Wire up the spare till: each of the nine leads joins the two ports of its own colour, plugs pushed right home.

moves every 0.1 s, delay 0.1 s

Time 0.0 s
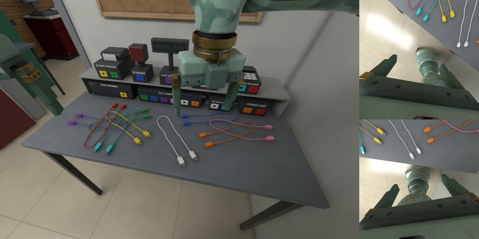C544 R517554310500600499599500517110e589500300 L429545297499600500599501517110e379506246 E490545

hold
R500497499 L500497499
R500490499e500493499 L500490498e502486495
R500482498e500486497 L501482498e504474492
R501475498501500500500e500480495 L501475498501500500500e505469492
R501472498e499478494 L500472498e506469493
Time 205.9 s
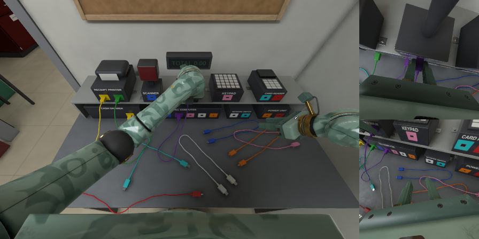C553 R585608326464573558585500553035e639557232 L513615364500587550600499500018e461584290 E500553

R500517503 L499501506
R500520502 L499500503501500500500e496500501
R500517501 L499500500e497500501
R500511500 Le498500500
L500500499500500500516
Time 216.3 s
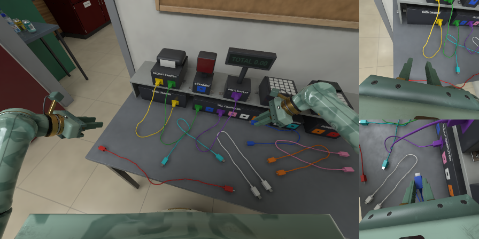C553 R588622337453587513526499597018e625574260 L423609327537573558585500447034e395597230 E500553

R471463479499518501500
R462474479500525501500
R457484483500529501500
R456490492500533501500
R457494503500535501500
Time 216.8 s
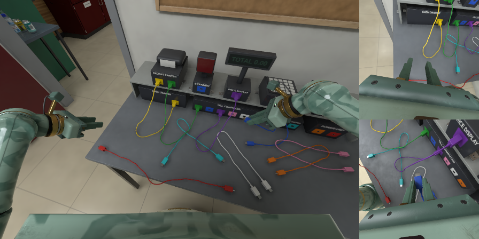C553 R570608328462587531563499578018e633565252 L423609327536573558585500447034e395597230 E500553

R460499514500536501500e470531532
R463504521501536501500e459535537
R464512523501536501500
R466520522501535501500
R467531520501534500500
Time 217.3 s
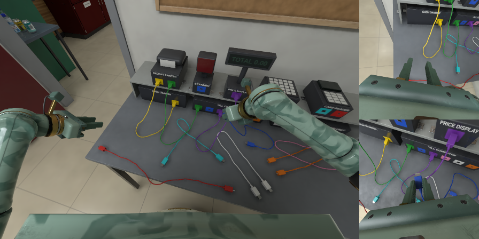C553 R549611336488587548597500524018e616580267 L423609327536573558585500447034e395597230 E500553

R470538518500531500500
R476542519500526500500
R484542520500520500500
R494541523500513500500
R501538524500506500500
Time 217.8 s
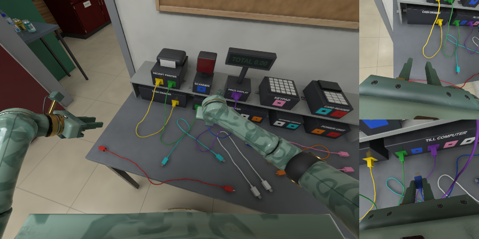C553 R537631347512586549597499477018e588593277 L423609327536573558585500447034e396597230 E500553

R506534524500502501500
R507531521
R507523516
R505515510
R504508505
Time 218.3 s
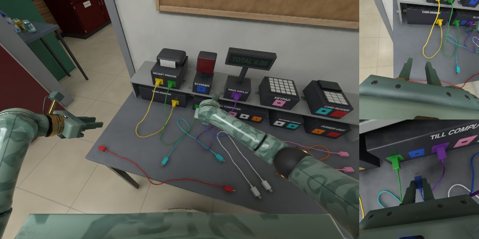C553 R539645359513586549596500473018e582592280 L423609327536573558585500447034e395597230 E500553

hold
hold
hold
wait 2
R502500503
R504500507
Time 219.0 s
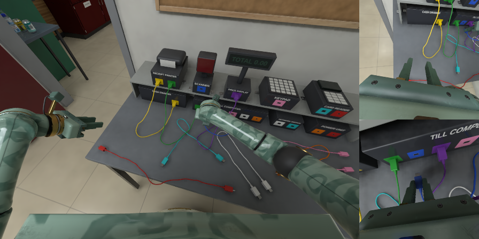C553 R539647359513586549596500474018e582592281 L423609327536573558585500447034e395597230 E500553

R506500513e499493508
R508500518501501500500e498491510
R509499519
R508499517
R506499514
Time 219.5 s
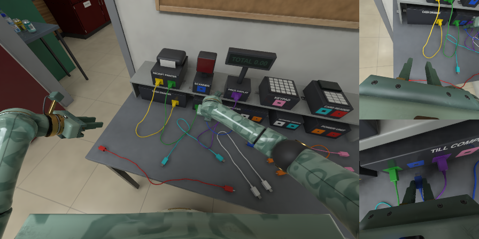C553 R543647367514586549596500473018e580588284 L423609327536573558585500447034e395597230 E500553

R504499512
R503500510
R503501509
R504501510501500499500
R505502512
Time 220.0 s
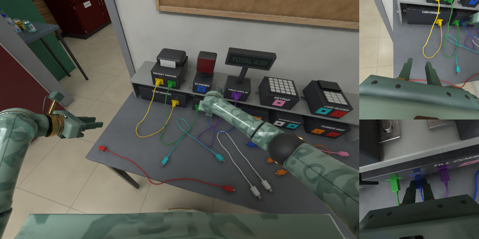C553 R545647373513586549596500473018e578586288 L423609327536573558585500447034e396597230 E500553

R505502511
R505502510
hold
hold
R504502508
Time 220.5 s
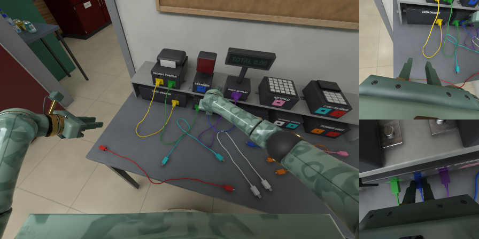C553 R545647375514587548596500473018e576585290 L423609327537573558585500447034e396597231 E500553

R503501506
R502501503502501500500
R501500500501501500507
R500500499
R500499499501500500515
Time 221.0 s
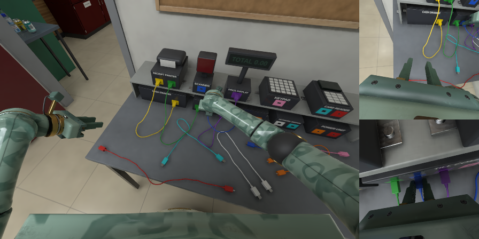C553 R545647373514587548596500473019e577586288 L423609327537573558585500447034e395597230 E500553

R499497497
R499493495
R497484489
R495477481
R493470472e518504491
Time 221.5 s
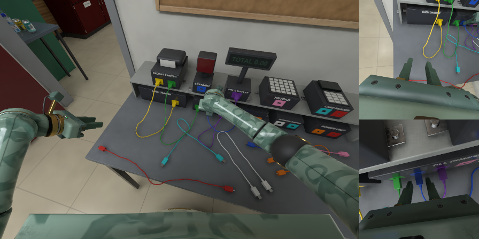C553 R544642370514586549596500473033e579587286 L423609327537573558585500447034e395597230 E500553

R493466467
R494459469500499500500
R496454472499498500500
R502453474499494500500
R509457474499489500500e526492494
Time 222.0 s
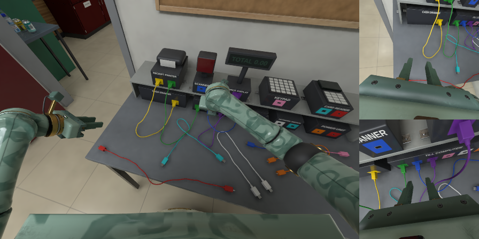C553 R541621354512586550597501476033e588588282 L423609327537573558585500447034e395597230 E500553

R519465470499481499500
R527475465499475499500
R534486463499470500500
R538493464499467500500
R541499466499464500500
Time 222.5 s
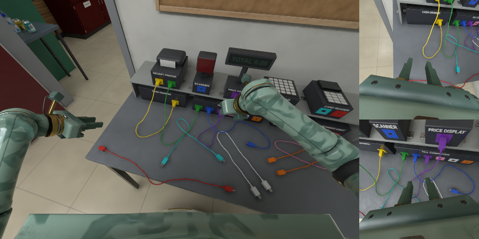C553 R554607337491586550598500518033e610582271 L423609327537573558585500447034e395597230 E500553

R542505470499464500500
R542514475499466499500
R541524480500469499500e525472462
R538534486500472500500
R534541491500475500500
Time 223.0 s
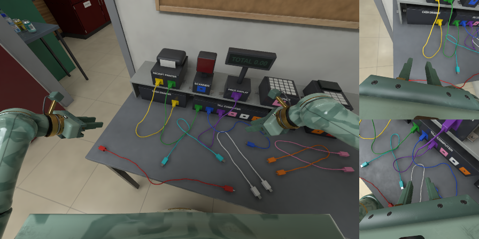C553 R575615324465587535571500571033e634565246 L423609327537573558585500447034e395597230 E500553

R531545496500478499500
R528545501500481499500
R522542506500486499500
R517536510500490499500
R510526508500494499500
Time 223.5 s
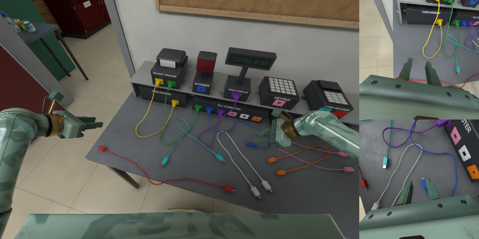C553 R590638324455587521543501590033e632570244 L423609327536573558585500447034e395597230 E500553

R504516504
R501507501
hold
hold
hold
hold
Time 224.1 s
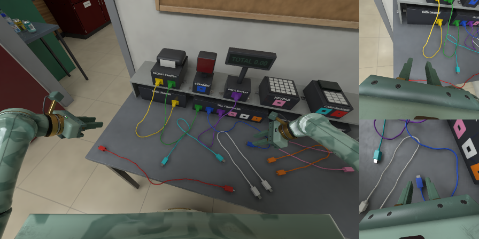C553 R591644326455587519540500592033e628576247 L423609327536573558585500447034e395597230 E500553

R500504500
R499510499
R498517499
R499520499501499501500
R499517499
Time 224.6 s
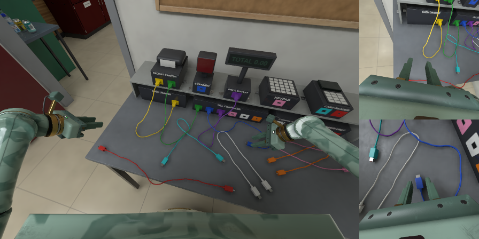C553 R591649326455587519540500592033e627578247 L423609327536573558585500447034e395597230 E500553

R500511499500500500500
R500505499
hold
hold
R500499500500500500467
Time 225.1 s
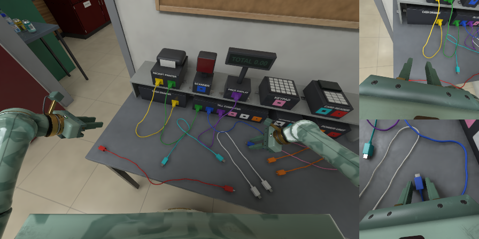C553 R591653325454587520539500592033e625581247 L423609327536573558585500447034e395597230 E500553

hold
hold
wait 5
R500493499
R498485498
R491476496500499499500
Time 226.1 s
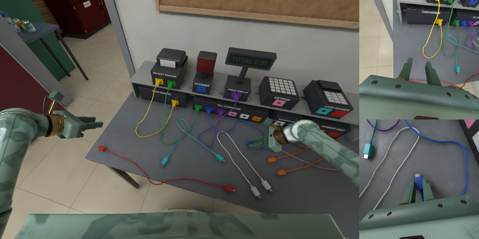C553 R591652325454587520540500592018e625580247 L423609327536573558585500447034e395597230 E500553

R482471492
R469474486500498499500
R459482481499496499500
R452489479499495499500
R449493478499496499500
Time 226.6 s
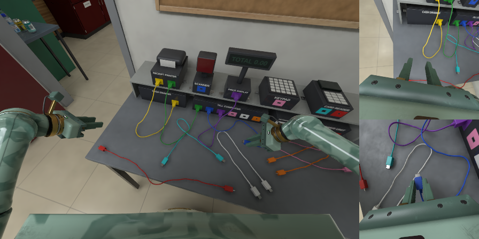C553 R579640320456588518537500593018e630575245 L423609327536573558585500447034e395597230 E500553

R447495478499496499500
R447495479499497499500e484520506
R447496481500498498500
R446496482500498499500
R445496484500499499500
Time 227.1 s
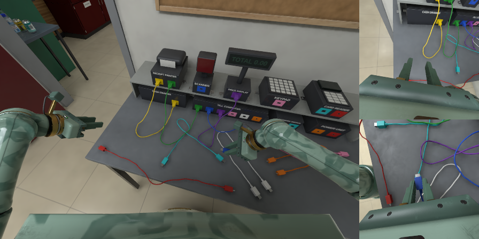C553 R551637309457589514531500595018e623583248 L423609327536573558585500447034e395597230 E500553

R445496485
R445496487499502500500
R444497488499503500500e457527514
R445497490500503500500e453526512
R445497491500504500500
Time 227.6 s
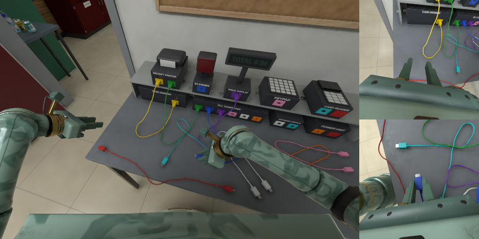C553 R521636301458590514532500595018e605596256 L423609327536573558585500447034e395597230 E500553

R444497492500505500500
R444496493501505500500
R447494497501508501500
R452490502500512501500
R469485514500518501500
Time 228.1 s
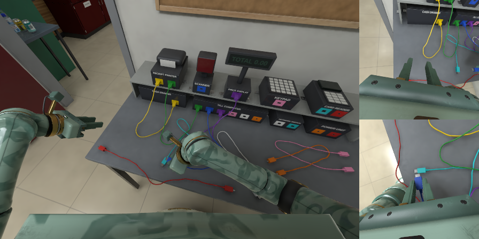C553 R492634298460590518542500591018e578605261 L423609327536573558585500447034e395597230 E500553

R490482526501524501500
R513482537502528502500
R529484543502532502500
R536485545502533501500
R537485546502533501500
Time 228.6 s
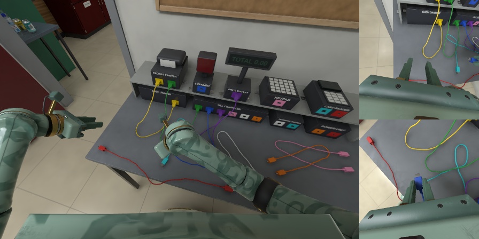C553 R490625313470589535577500564018e564606263 L423609327536573558585500447034e395597230 E500553

R537484546502533501500
R537483545502533500500
R538482545502532500500
R537482544502531500500
R533485543502527499500e489485522
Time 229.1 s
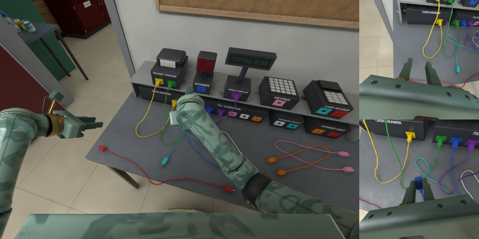C553 R509617337495587548600501509018e557604267 L423609327536573558585500447034e395597230 E500553

R529489543502522499500e495482526
R523494541502514500500e503482526
R517499537501507500500e507483524
R512501528501503500500e507486519
R507501518e506490512
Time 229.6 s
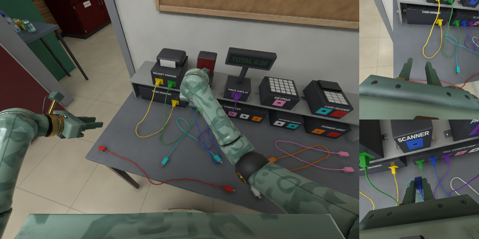C553 R523613359513587548597500474018e555595280 L423609327536573558585500447034e395597230 E500553

R503500508
hold
hold
hold
hold
